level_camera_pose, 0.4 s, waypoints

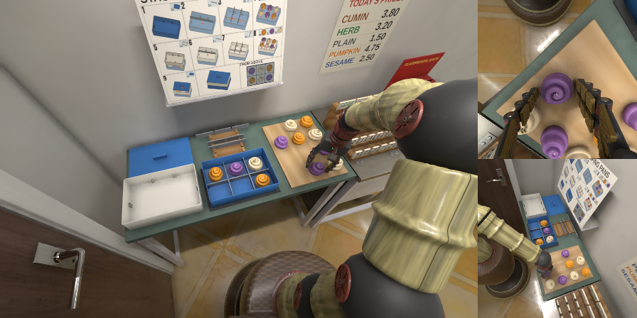R 335 714 467, -6 100 4, -92 -7 39, 68. Base. Camera 769, 0 82 57, 100 0 0
R584679367494600504408493539068 B500500500

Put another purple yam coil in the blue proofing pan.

R584678367494600503408493539035
